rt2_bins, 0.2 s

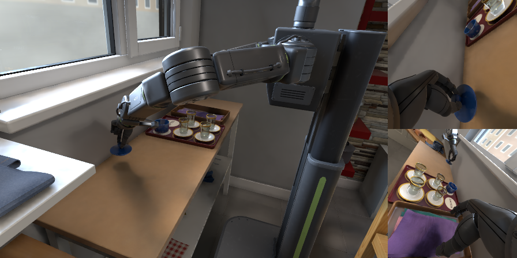R 436 -332 152, 0 0 -100, 57 82 0, 70, tips 13 -2 105, 20 80 106, 6 81 105, -8 34 55, -18 33 50. L 573 268 102, 26 14 -96, -65 75 -7, 14, tips 13 -25 104, 20 -50 105, 5 -52 106, -9 -36 47, -18 -35 43. Base. Camera 107 874 514, 28 -86 -43, -94 -34 5

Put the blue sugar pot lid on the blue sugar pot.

0 128 128 128 128 128 128 35 128 128 128 128 128 128 128 128 128 128 128 128 128 128 128 128 94 130 129 128 122 254 128 128 128 128 128 128 128 128 128 128 128 128 128 128 128 128 128 128
